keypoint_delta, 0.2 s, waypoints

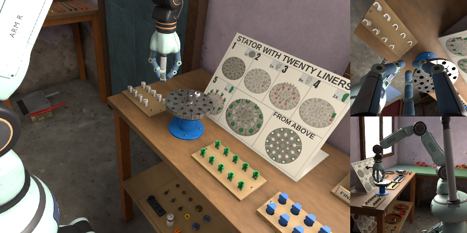R -6 417 777, 1 100 0, 83 -1 -56, 19, tips 0 -18 147, 15 9 147, -15 9 147. Base. Camera 568, 4 60 80, 100 -7 0

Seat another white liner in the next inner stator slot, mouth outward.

R463535516488501467508501533i500499500m500500500 B500500500
